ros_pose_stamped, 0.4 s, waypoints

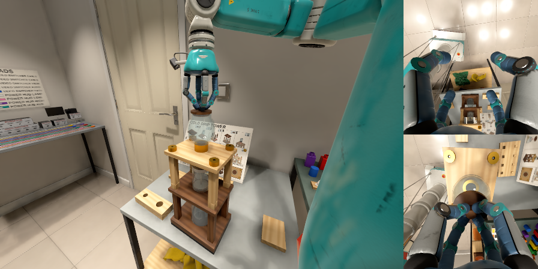R 373 -350 436, 1 0 -100, -60 -80 -1, 9, tips 0 -11 122, 12 0 122, 0 11 122, -10 0 122. L 307 320 535, 1 0 -100, 63 77 0, 77, tips 0 45 123, 45 0 123, 0 -46 123, -46 0 123. Base. Head -50 20. Camera 136 -71 486, 61 -72 -34, -77 -64 0
right_pose: {position: {x: 0.3725, y: -0.3505, z: 0.4356}, orientation: {x: -0.949, y: 0.314, z: -0.003, w: 0.002}}
right_gripper: {position: 0.0087}
right_thumb: {thumb_x: 0.0000, thumb_y: -0.0108, thumb_z: 0.1219}
right_index: {index_x: 0.0117, index_y: 0.0000, index_z: 0.1219}
right_middle: {middle_x: 0.0000, middle_y: 0.0113, middle_z: 0.1224}
right_ring: {ring_x: -0.0104, ring_y: 0.0000, ring_z: 0.1225}
left_pose: {position: {x: 0.3067, y: 0.3198, z: 0.5345}, orientation: {x: 0.336, y: 0.942, z: 0.000, w: 0.003}}
left_gripper: {position: 0.0775}
left_thumb: {thumb_x: 0.0000, thumb_y: 0.0454, thumb_z: 0.1227}
left_index: {index_x: 0.0451, index_y: 0.0000, index_z: 0.1227}
left_middle: {middle_x: 0.0000, middle_y: -0.0455, middle_z: 0.1228}
left_ring: {ring_x: -0.0460, ring_y: 0.0000, ring_z: 0.1233}
base: {forward: 0.0000, left: 0.0000, turn_left: 0.000}
head: {pan: -0.871, tilt: 0.348}

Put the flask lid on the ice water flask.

right_pose: {position: {x: 0.3725, y: -0.3505, z: 0.4350}, orientation: {x: -0.949, y: 0.314, z: -0.003, w: 0.002}}
right_gripper: {position: 0.0154}
right_thumb: {thumb_x: 0.0000, thumb_y: -0.0152, thumb_z: 0.1215}
right_index: {index_x: 0.0159, index_y: 0.0000, index_z: 0.1218}
right_middle: {middle_x: 0.0000, middle_y: 0.0153, middle_z: 0.1220}
right_ring: {ring_x: -0.0146, ring_y: 0.0000, ring_z: 0.1220}
left_pose: {position: {x: 0.3069, y: 0.3198, z: 0.5345}, orientation: {x: 0.336, y: 0.942, z: 0.000, w: 0.003}}
left_gripper: {position: 0.0777}
left_thumb: {thumb_x: 0.0000, thumb_y: 0.0453, thumb_z: 0.1227}
left_index: {index_x: 0.0453, index_y: 0.0000, index_z: 0.1225}
left_middle: {middle_x: 0.0000, middle_y: -0.0461, middle_z: 0.1227}
left_ring: {ring_x: -0.0460, ring_y: 0.0000, ring_z: 0.1234}
base: {forward: 0.0000, left: 0.0000, turn_left: -0.001}
